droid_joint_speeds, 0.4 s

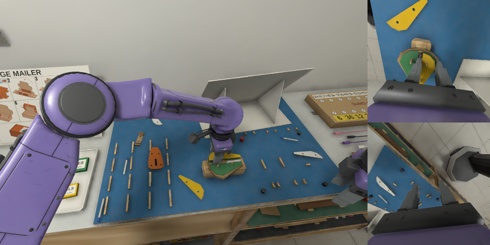R joints 144 103 47 128 40 131 96, 359 -400 146, 0 0 -100, -91 42 0, 49. L joints 118 -9 51 76 -30 -70 4, 496 -85 88, 6 -1 -100, 98 18 5, 35. Torso joints 725. Base. Camera 130 5 622, 69 4 -72, 6 -100 0

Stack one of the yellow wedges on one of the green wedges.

[0.00, 0.00, 0.00, 0.00, 0.00, 0.00, 0.00, 0.48, 0.00, 0.01, 0.00, 0.01, -0.01, 0.00, -0.02, 0.47, 0.000, 0.000, 0.000, 0.000]
